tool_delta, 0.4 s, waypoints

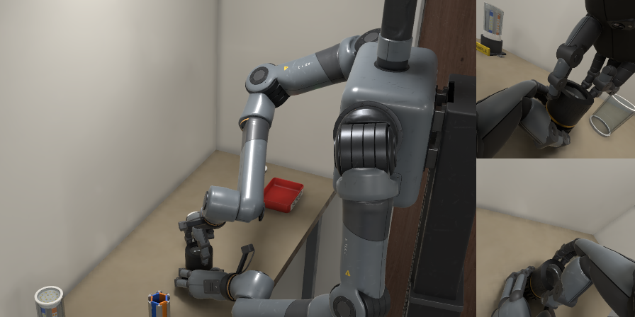R -67 1104 1461, 1 100 -1, -38 2 93, 64, tips 16 6 123, 27 87 125, 6 87 124, -13 41 66. L -67 1174 1456, -16 51 85, 98 0 18, 61, tips 17 -7 124, 27 -84 125, 6 -84 125, -14 -43 56. Camera 1198, 1 50 87, 100 -3 0

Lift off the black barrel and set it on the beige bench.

R501501499500500462480t503540492i498480499m500480497r500500495 L500500500500500500485t505460492i499520498m499518496r500500500
